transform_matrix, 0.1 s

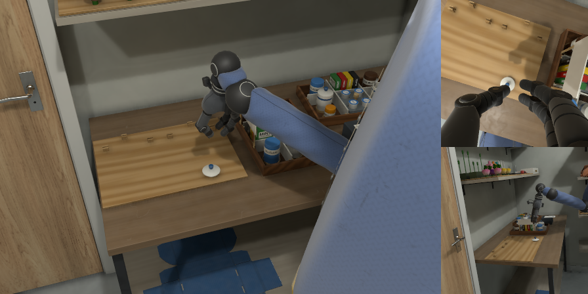R 706 -371 172, 24 -12 -96, -37 -93 2, 17, tips 0 -20 177, 15 19 178, -15 19 178. Base. Camera 2 521 1021, 48 -62 -63, -80 -60 -2
matrix: 0.896 -0.372 0.241 0.706 -0.353 -0.928 -0.121 -0.371 0.269 0.023 -0.963 0.172; gripper: 0.017; thumb: 0.000 -0.020 0.177; index: 0.015 0.019 0.178; middle: -0.015 0.019 0.178
base: 0.000 0.000 0.000

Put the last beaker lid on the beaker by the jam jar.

matrix: 0.908 -0.367 0.199 0.710 -0.356 -0.930 -0.091 -0.354 0.219 0.012 -0.976 0.142; thumb: 0.000 -0.020 0.176; index: 0.015 0.020 0.178
